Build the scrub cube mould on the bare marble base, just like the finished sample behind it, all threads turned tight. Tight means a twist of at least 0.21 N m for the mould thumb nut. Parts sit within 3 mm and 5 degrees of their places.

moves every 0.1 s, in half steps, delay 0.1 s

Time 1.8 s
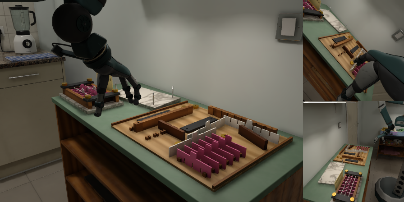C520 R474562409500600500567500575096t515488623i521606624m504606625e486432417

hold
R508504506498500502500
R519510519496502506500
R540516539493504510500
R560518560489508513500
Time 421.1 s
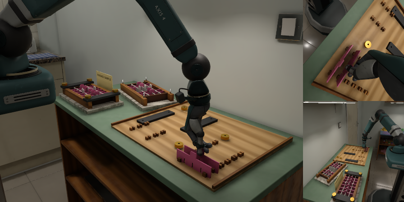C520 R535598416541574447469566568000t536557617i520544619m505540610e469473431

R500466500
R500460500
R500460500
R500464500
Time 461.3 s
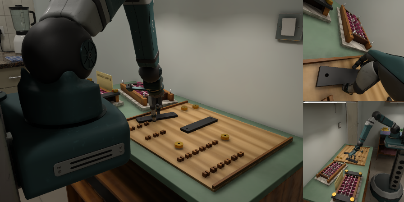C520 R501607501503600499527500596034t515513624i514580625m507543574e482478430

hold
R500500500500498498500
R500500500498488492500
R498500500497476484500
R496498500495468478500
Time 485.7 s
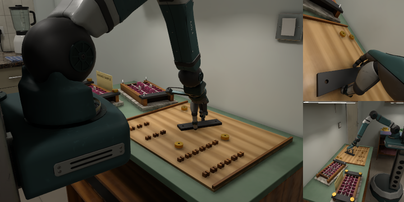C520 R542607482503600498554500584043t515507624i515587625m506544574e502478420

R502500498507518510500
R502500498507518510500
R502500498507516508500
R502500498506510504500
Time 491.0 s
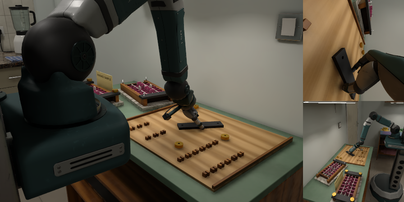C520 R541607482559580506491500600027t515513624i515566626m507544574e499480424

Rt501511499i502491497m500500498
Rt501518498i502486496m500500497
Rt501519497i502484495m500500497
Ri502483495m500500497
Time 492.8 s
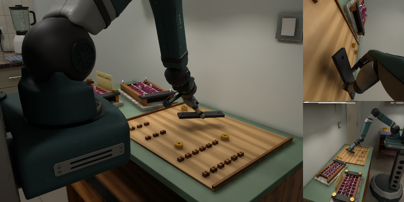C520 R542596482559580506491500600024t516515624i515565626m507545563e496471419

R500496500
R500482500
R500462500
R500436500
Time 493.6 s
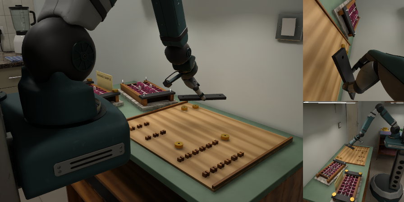C520 R541574482559580506490500600024t516516624i515565626m507545562e489457408

R491406489
R470422466500498500500
R447444443498496500500
R436468432
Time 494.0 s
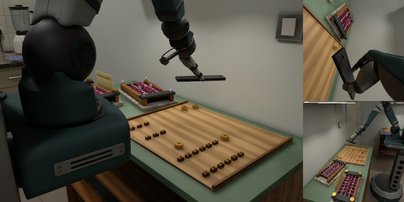C520 R535558475559580506489500599024t516516624i515565626m507545562e480446395

R438488432500496500500
R451500447
R468502464
R483502483
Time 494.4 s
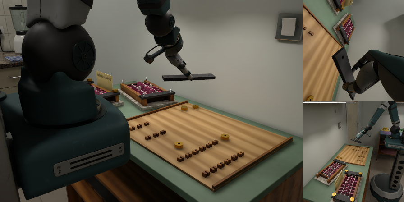C520 R525556464559580508487500599024t516516624i515565626m507545562e474441386

hold
R500502500498500500500
hold
B499500500
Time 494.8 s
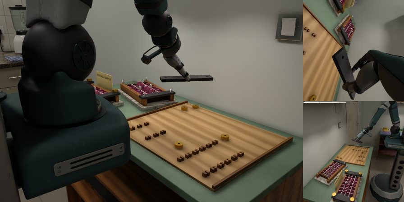C520 R524556464559580508487500599024t516516624i515565626m507545562e473441386

B493500500
B481500500
B467500500
R494496496 B455500500
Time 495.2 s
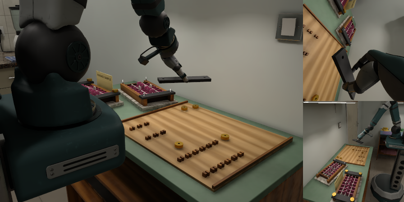C520 R519557460559581508487500599024t516516624i515565626m507545562e468441382

B445500501
R498498498 B439500501
B435500501
B435500500
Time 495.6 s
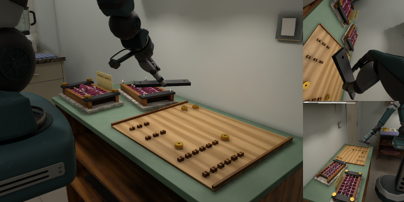C520 R498556446559581508486500599024t516516624i515565626m507545562e447441368

B439500500
B446500500
B456500501
B468500500
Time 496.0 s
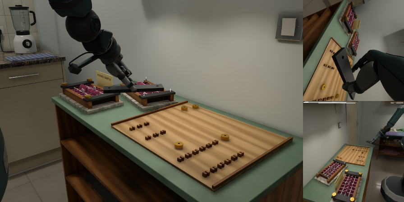C520 R479556433559580508486500599024t516516624i515565626m507545562e428441355

B481500500
B494500502
Rt500518497 B500500510
B501500521
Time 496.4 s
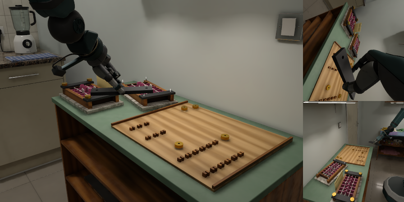C520 R474556431559580509485500599024t516516624i515565626m507545562e424441352

R498498500500500500500 B500500534
R496498500 B500500545
B500500555
B500500563
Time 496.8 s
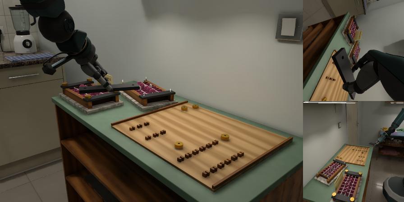C520 R460556440557581516473500596024t515516624i515565626m507545562e420441356

R498498500 B500500570
B500500576
B500500580
B500500581
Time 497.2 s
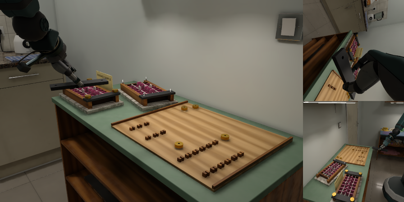C520 R436556449553581526456500590024t515516624i515565626m507545562e414441359

B500500581
B500500580
B500500576
B500500570
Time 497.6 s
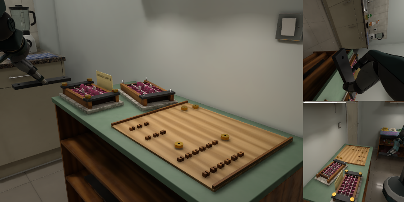C520 R401556455545581539434500575024t515516624i515565626m507545562e402441362

B500500563
B500500555
B500500545
B500500534
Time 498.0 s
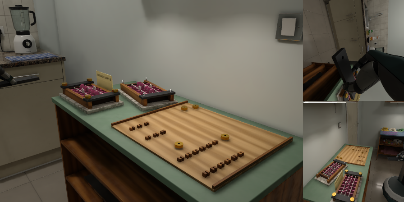C520 R379556453538581546423500564024t515516624i515565626m507545562e395441362

R502500500 B500500522
hold
R502500500 B505500502
B515500499
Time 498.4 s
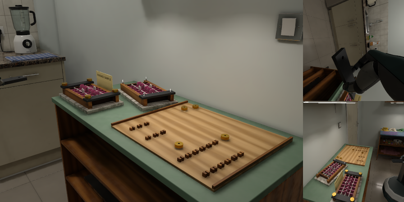C520 R374556453536580547420500560024t515516624i515565626m507545562e393441362

B528500499
B539500499
B548500500
B556500501
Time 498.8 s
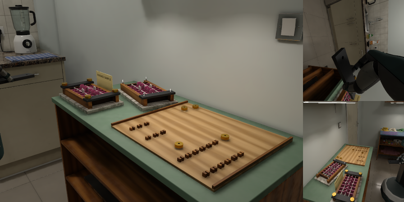C520 R377556468536580547420500561024t515516624i515565626m507545562e396441377

B562500501
B567500500
B569500500
B569500500
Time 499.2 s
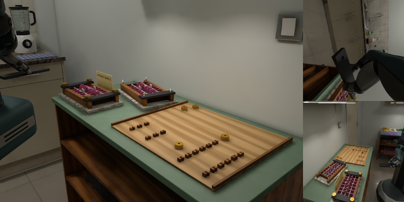C520 R381556494536581547420500560024t515516624i515565626m507545562e401441403

B566500501
B561500501
B554500500
B546500500
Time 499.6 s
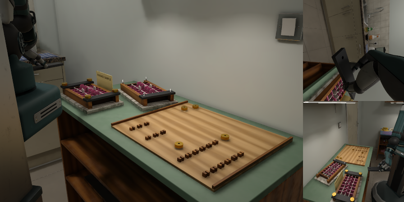C520 R385556517536581547420500560024t515516624i515565626m507545562e404441423

B536500500
B524500500
B512500500
B503500496
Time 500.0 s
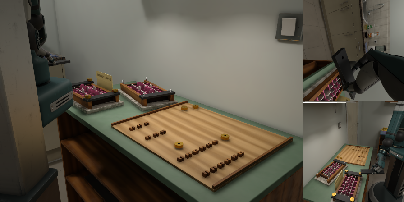C520 R388556531536581547420500560024t515516624i515565626m507545562e407441440

B500500486
B499500473
R504500502 B500500460
B500500449
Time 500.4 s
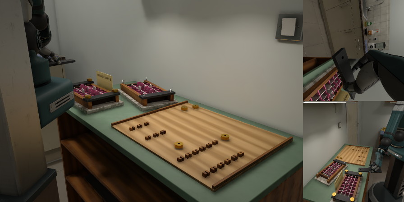C520 R397556532539580545425500566024t515516624i515565626m507545562e410441440

B500500439
R502500500 B500500430
B500500425
B500500421
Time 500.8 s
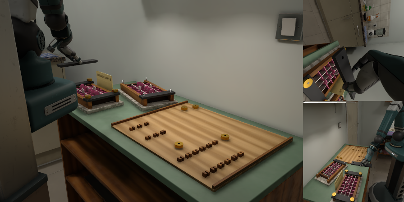C520 R424556532547580536439500579024t515516624i515565626m507545562e419441439

B500500420
B500500421
B500500424
B500500430
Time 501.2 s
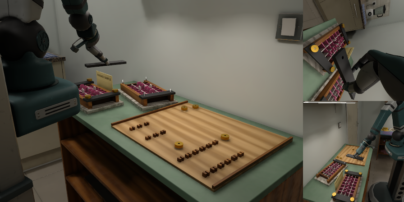C520 R454556526554580524458500591024t515516624i515565626m507545562e428441437

B500500438
B500500447
B500500457
B500500470
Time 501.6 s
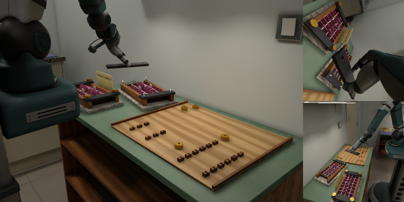C520 R473556518557580516472500596024t515516624i515565626m507545562e433441434

R498500500 B500500483
hold
R498498500
R500498500
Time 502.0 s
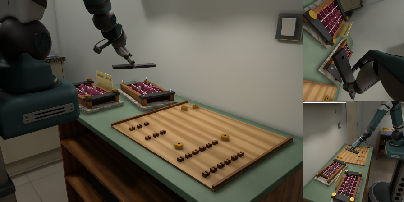C520 R478556516558580514476500597024t515516624i515565626m507545562e435441433

hold
hold
R499504518500498500500
R498512538
R496520566500494502500
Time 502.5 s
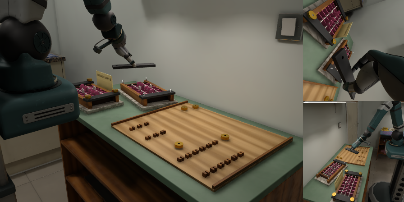C520 R477557518557581515475500597024t515516624i515565626m507545562e436442436

R495526588502492502500
R494530604502492500500
R491534614502490500500i503484496
R491536620502490500500
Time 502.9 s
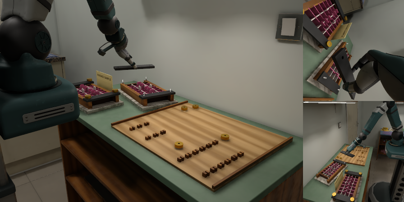C520 R477563537556581517471500596024t515516624i515565626m507545562e440451451

R491536620502492500500
R491534620502492500500
R489534618502490498500
R489534618502490498500
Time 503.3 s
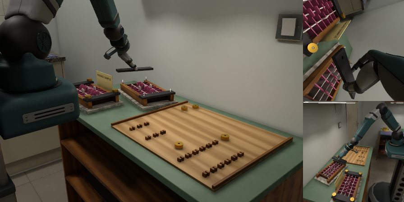C520 R476570562555581521465500594024t515516624i516566626m507545562e442465468

R489534620502492498500
R489534620502492498500
R487534615502492496500
R490536606502492496500
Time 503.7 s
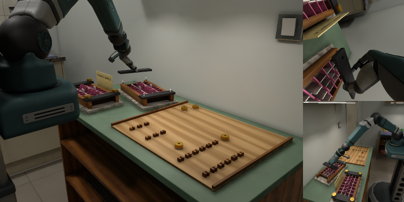C520 R474578586554580524460500591024t515516624i516566626m507545562e442484481

R490538590502494498500t502517497
R492538558502496498500
R494534526
R498518508
